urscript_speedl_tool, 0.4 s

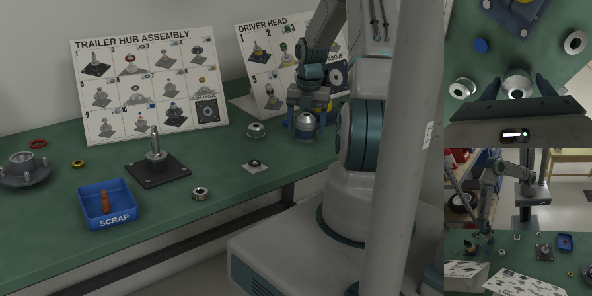R 223 611 1261, -1 100 0, 95 1 -32, 76. Camera 648, -1 47 88, 100 2 0

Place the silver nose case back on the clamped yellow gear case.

speedl(in_tool([0.001, 0.000, 0.007, 0.00, 0.00, 0.00]), a=5)
rq_move(79)
